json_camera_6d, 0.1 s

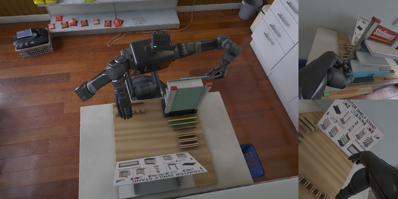R -122 43 1049, -4 48 87, 32 84 -45, 96, tips 15 -12 123, 21 106 124, 4 106 125, -13 107 122, -28 104 102. L 368 -144 1190, -86 36 37, -22 -90 37, 0, tips 16 -38 124, 16 -55 125, 7 -45 63, -10 -43 55, -22 -42 50. Base. Camera 1981, 4 -48 -88
{"right": {"position": [-0.122, 0.043, 1.049], "rotation": [0.948, -0.258, 0.189, 0.317, 0.837, -0.446], "gripper": 0.096, "thumb": [0.015, -0.012, 0.123], "index": [0.021, 0.106, 0.124], "middle": [0.004, 0.106, 0.125], "ring": [-0.013, 0.107, 0.122], "little": [-0.028, 0.104, 0.102]}, "left": {"position": [0.368, -0.144, 1.190], "rotation": [-0.461, -0.234, -0.856, -0.218, -0.905, 0.365], "gripper": 0.000, "thumb": [0.016, -0.038, 0.124], "index": [0.016, -0.055, 0.125], "middle": [0.007, -0.045, 0.063], "ring": [-0.010, -0.043, 0.055], "little": [-0.022, -0.042, 0.050]}, "base": [0.000, 0.000, 0.000]}

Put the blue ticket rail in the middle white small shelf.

{"right": {"position": [-0.122, 0.043, 1.049], "rotation": [0.948, -0.259, 0.187, 0.317, 0.837, -0.446], "gripper": 0.096, "thumb": [0.015, -0.012, 0.123], "index": [0.021, 0.106, 0.124], "middle": [0.004, 0.106, 0.125], "ring": [-0.013, 0.107, 0.122], "little": [-0.028, 0.104, 0.102]}, "left": {"position": [0.323, -0.127, 1.169], "rotation": [-0.444, -0.238, -0.864, -0.218, -0.906, 0.362], "gripper": 0.000, "thumb": [0.018, -0.050, 0.120], "index": [0.018, -0.042, 0.120], "middle": [0.007, -0.045, 0.063], "ring": [-0.010, -0.043, 0.055], "little": [-0.021, -0.042, 0.050]}, "base": [0.000, 0.000, 0.000]}
